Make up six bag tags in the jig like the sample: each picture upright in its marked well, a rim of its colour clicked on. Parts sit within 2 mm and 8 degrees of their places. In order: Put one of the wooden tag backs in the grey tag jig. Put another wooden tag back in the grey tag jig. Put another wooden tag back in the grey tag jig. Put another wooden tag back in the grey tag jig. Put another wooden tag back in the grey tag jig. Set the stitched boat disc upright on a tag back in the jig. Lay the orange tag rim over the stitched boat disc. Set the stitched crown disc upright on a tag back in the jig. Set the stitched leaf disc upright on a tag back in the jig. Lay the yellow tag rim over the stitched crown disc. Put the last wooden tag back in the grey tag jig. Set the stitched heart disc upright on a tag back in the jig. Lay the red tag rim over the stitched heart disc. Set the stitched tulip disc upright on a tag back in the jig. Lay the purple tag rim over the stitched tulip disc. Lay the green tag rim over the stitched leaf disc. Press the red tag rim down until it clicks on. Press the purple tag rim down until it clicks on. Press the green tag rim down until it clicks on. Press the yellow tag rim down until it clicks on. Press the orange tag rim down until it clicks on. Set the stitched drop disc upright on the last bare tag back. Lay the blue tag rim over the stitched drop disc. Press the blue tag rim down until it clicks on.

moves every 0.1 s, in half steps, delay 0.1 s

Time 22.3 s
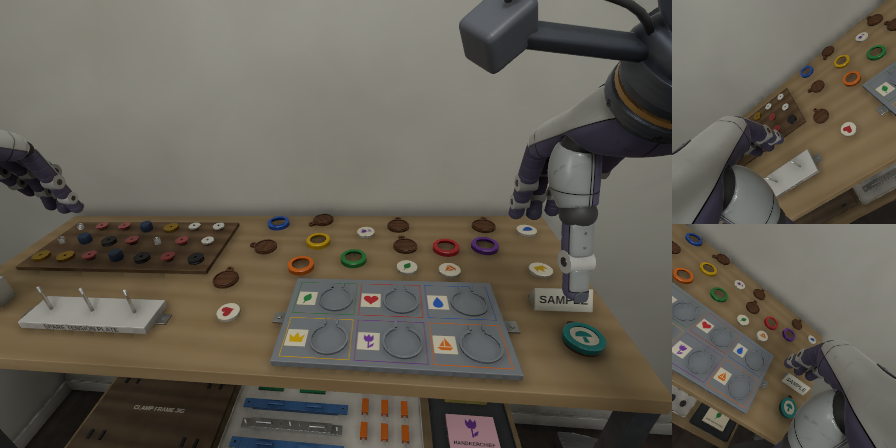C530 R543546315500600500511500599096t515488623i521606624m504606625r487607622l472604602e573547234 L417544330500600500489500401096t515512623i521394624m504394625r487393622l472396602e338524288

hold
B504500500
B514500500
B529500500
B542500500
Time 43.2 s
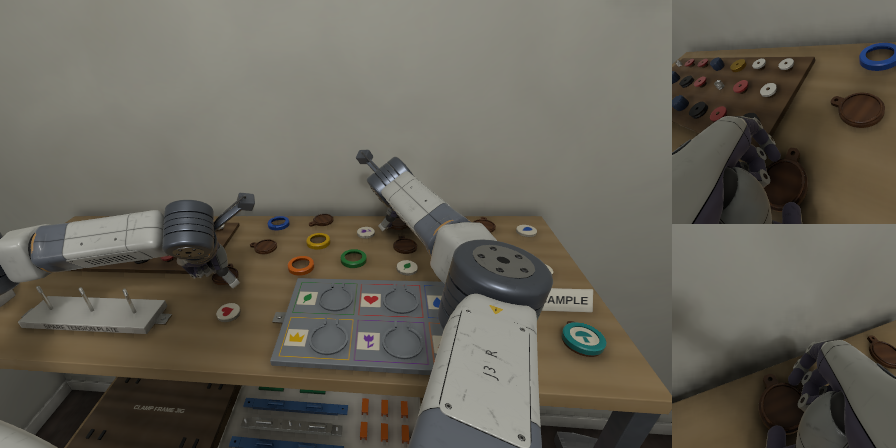C530 R529611435476591533581500558028t516517607i516578608m506543568r490540561l479540555e540567323 L438610394520597517565500424029t516483607i517423608m506457568r491459560l479460555e363569355

R520456437e575482456 L550458459500504500500m500499498r499499499l500499499e540432517
R527476416e587486440 L564478448500504500500e555430515
R530490408 L571492443500506500500e567428514
R529500407 L571498443e572432510
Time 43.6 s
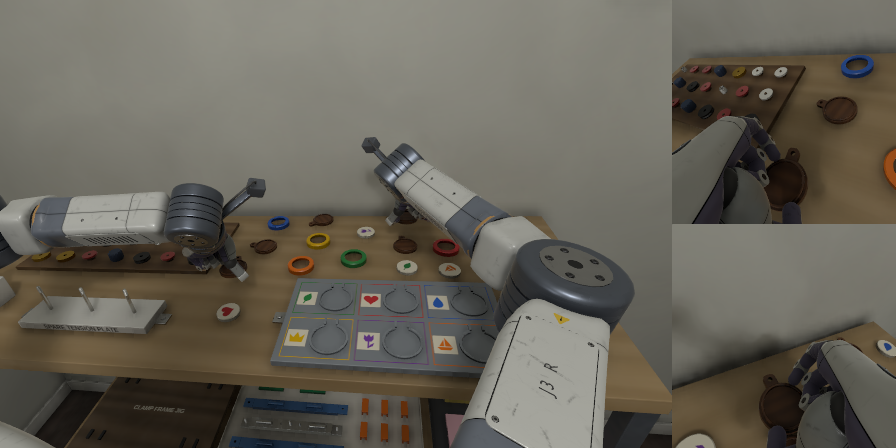C530 R534603421477591534582499558029t516517607i516578608m506544567r490541559l479540554e557564311 L449603385521596517563500422029t516483607i517423608m506456566r490459559l478459553e374554359

R526502406 L571498443498504501500e578452508
R528502405 L573500442498506501500e584458502
R529502407 L570500441500506500500e581470500
R529502407 L570500441500504500500e583470494
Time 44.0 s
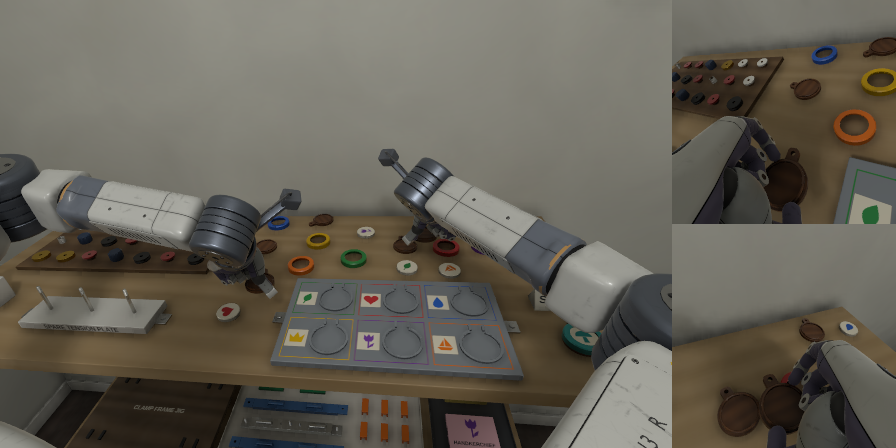C530 R539603401477591534582499558029t516517607i516578608m506544567r490541559l479540554e571565295 L464603372521597516559500420029t516483607i517423608m506456566r490459559l478459553e391545360

R529502407 L571500443500504500500e585470489
R527502407 L571500443500506500500e581478486
R529504407 L571502443498506501500
R526506410 L569504444497504499500
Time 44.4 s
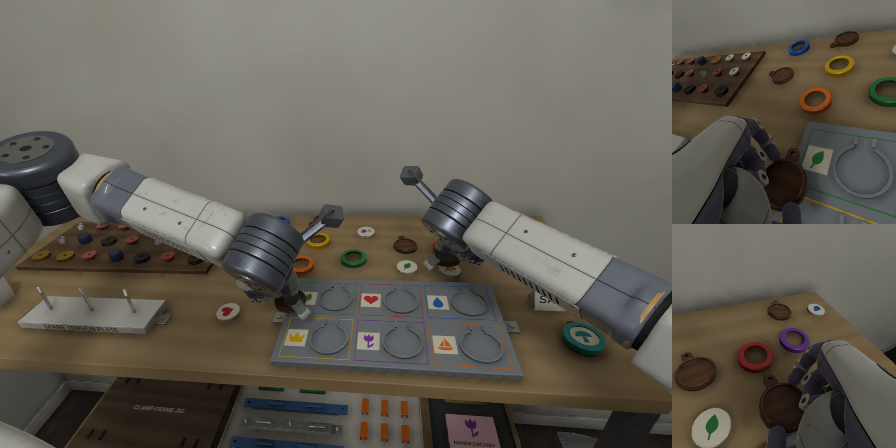C530 R545603381477591534582499558029t516517607i516578608m506544567r490541559l479540554e581565277 L479603360521597515557500418029t516483607i517423608m506456566r490459559l478459553e409541357

R522516425 L556516454499504498500
R515526445 L542526466e549528492
R509520472 L521520484500502500500e527526497
R503508492
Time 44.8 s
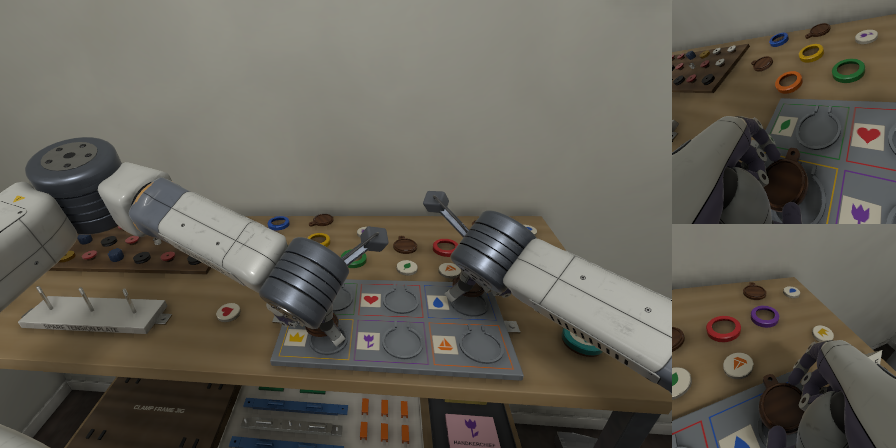C530 R550606367477591533582500558029t516517607i516578608m506544567r490541559l479540554e584565265 L490606351522597514555500416029t516483607i517423608m506456566r490459559l478459553e420545355

L500500500
hold
R500502500 L500500500
R500512500503498501500 L502508499
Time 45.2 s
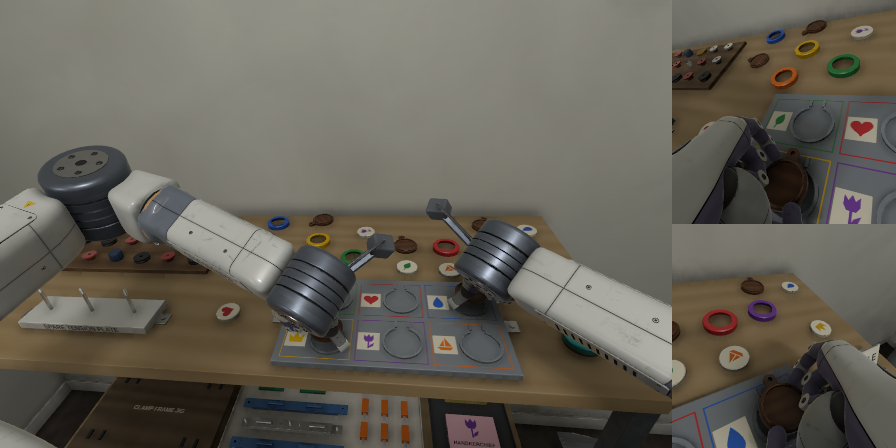C530 R550607366477591533582500558029t516517607i516578608m506544567r490541559l479540554e584565265 L490607351522597514555500416029t516483607i517423608m506456566r490459559l478459553e420546355

R497522499503496503500 L504518498e505526502
R499522498503496503500 L504520498e503532503
R500516500 L500516500e500532504
R500512500 L498508501
